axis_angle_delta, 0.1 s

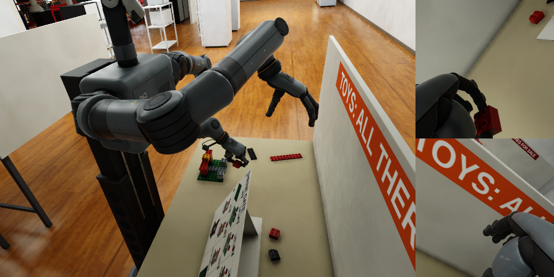R 537 51 1238, 0 0 -100, 100 0 0, 96, tips 17 -13 122, 29 106 123, 6 107 125, -18 107 121. L 315 249 854, 6 17 -98, -100 7 -5, 14, tips 17 -25 108, 26 -67 109, 6 -45 63, -14 -42 56. Base. Camera 590 -631 1606, -36 76 -55, 92 37 -9

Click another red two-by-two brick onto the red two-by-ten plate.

right position: 0.0 0.0 0.0
left position: -5.9 2.5 0.8; rotation: 0.01 0.04 1.00 9.7; gripper: 0.1; thumb: 0.2 -1.5 -0.6; index: -0.1 1.6 -0.8; middle: 0.0 0.0 0.0; ring: 0.0 0.0 0.0
base: 0.0 0.0 0.0
